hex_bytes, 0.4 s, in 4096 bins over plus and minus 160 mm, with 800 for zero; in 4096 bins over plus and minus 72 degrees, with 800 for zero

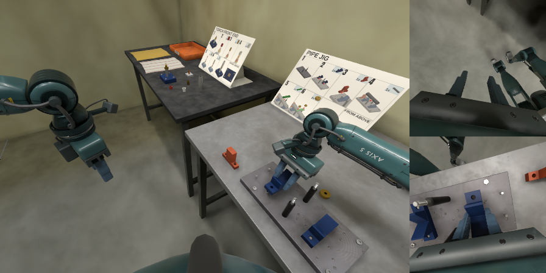R 233 456 314, -20 97 -11, -49 0 87, 32. L -254 350 273, 0 100 0, 76 0 -65, 46. Base. Head 0 41. Camera 1334, 0 66 75, 100 0 0

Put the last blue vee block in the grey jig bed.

82982580B7FD7F67FFFFF800800800800800800951800800800800800
